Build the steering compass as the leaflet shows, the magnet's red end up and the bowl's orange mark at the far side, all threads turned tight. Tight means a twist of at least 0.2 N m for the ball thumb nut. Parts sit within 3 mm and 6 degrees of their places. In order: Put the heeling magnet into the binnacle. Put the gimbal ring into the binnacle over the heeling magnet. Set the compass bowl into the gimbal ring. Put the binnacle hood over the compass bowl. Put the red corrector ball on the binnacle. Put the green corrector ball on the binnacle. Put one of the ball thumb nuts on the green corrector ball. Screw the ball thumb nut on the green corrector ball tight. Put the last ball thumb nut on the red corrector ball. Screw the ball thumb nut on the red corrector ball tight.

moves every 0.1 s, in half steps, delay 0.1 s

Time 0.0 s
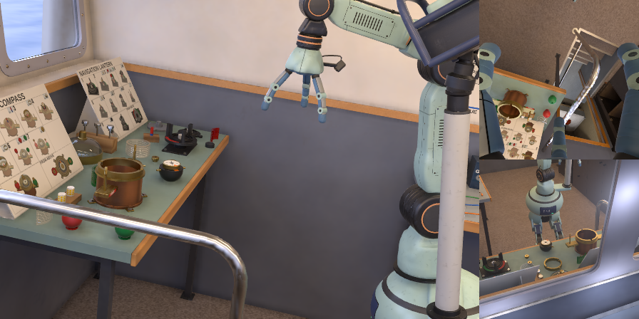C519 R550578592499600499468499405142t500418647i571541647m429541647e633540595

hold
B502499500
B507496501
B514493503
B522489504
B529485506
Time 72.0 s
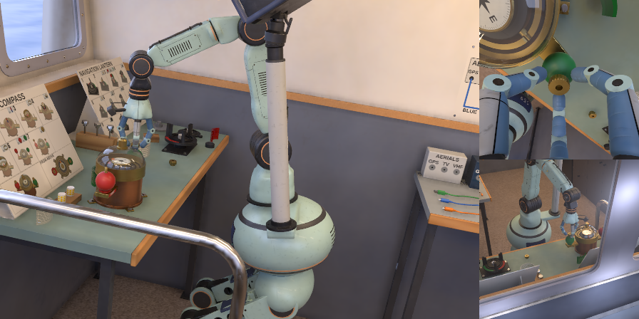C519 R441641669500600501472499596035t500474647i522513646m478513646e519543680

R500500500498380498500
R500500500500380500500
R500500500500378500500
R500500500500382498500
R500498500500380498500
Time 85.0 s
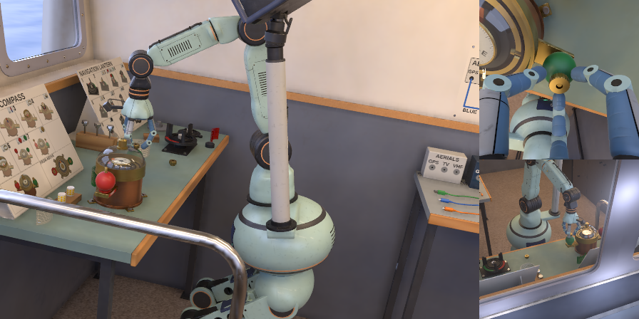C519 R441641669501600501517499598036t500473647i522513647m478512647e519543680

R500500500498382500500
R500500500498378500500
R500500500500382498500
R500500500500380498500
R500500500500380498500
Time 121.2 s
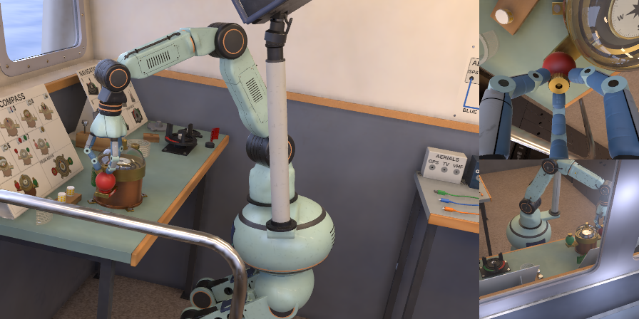C519 R431641614500600499599500515026t500479647i518511646m482510647e499553661

R500500500500460500500t500500499m505498500
Rt500503498i497498498m504498498
Rt500508496i492495495m509495495
Rt500512495i487492493m514493492
R500500502500504500500t500512495i487492493
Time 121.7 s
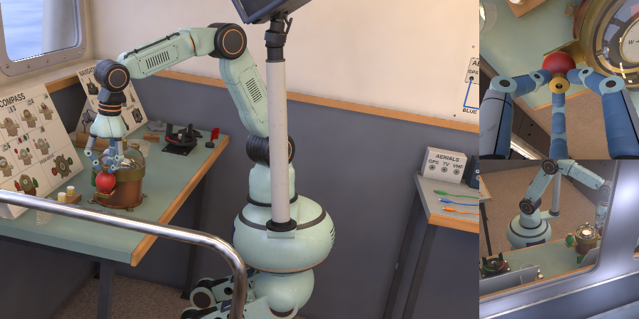C519 R431641614501600499592499539022t500481646i516510646m484509646e499553661

R500500502500526500500
R500500500500556500500
R500500500500586500500
R500500502500608502500m513492493
R500500502500618502500
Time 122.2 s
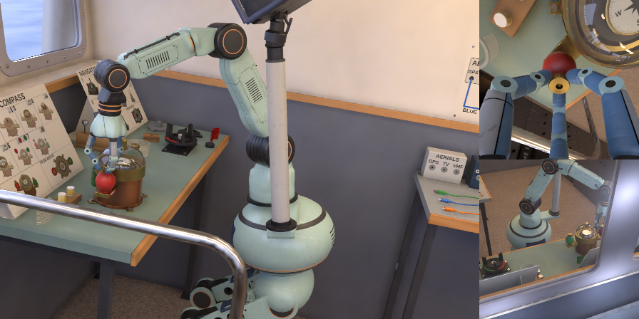C519 R431641614500600499600499491021t500482646i516509646m484509646e499553661

R500498500500620500500
R500498500500620500500
R500500500500618500500
R500500500500618502500
R500500500500618502500
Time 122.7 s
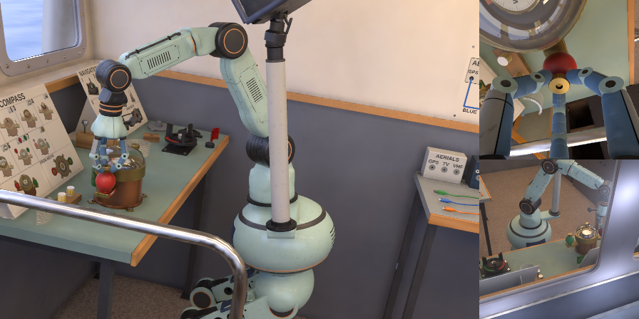C519 R431641614499600499536499407021t500482646i516509646m484509646e499553662

R502500500500622500500
R500500500500618500500
R500500500500622500500
R500498500500622500500
R500500500500620500500
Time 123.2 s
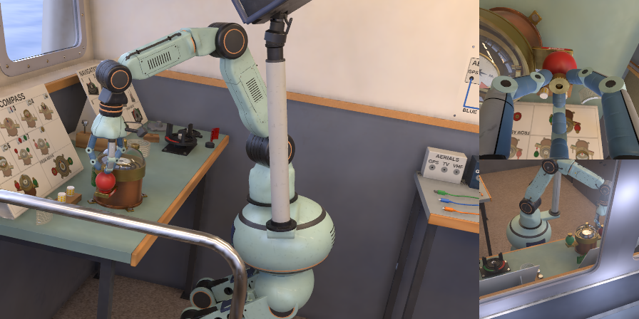C519 R431641614499600501423500436021t500482646i516509646m484509646e499553661

R500500500500618502500
R500500500500620502500
R500500500500618500500
R500500500500622500500
R500500500500620500500
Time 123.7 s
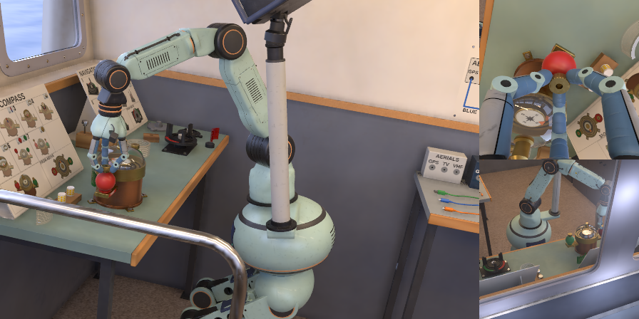C519 R431641614500600501405500530021t500482646i516509646m484509646e499554661

R500500500500620502500
R500500500500620502500
R500500500500618500500i487494493m512491493
R500500500500618500500
R500500500502622500500
